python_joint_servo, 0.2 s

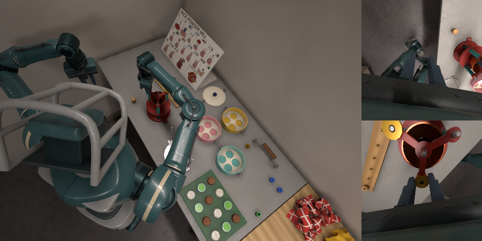R joints 95 -5 -89 67 -85 92 -35, 470 92 192, 0 0 -100, -96 -29 0, 26. L joints 118 72 -86 128 117 -108 -74, 301 281 312, 0 0 -100, 71 -70 0, 25. Torso joints 385. Base. Camera 9 -249 1020, 42 13 -90, 46 -88 9
right.servo_j([1.659, -0.079, -1.562, 1.167, -1.491, 1.611, -0.619])
right.gripper.move(0.026)
left.servo_j([2.068, 1.264, -1.496, 2.241, 2.045, -1.893, -1.287])
left.gripper.move(0.025)
torso.move(0.385)
base.move(0.000, 0.000, 0.000)

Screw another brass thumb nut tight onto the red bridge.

right.servo_j([1.664, -0.076, -1.573, 1.172, -1.487, 1.597, -0.155])
right.gripper.move(0.000)
left.servo_j([2.068, 1.264, -1.496, 2.240, 2.044, -1.893, -1.288])
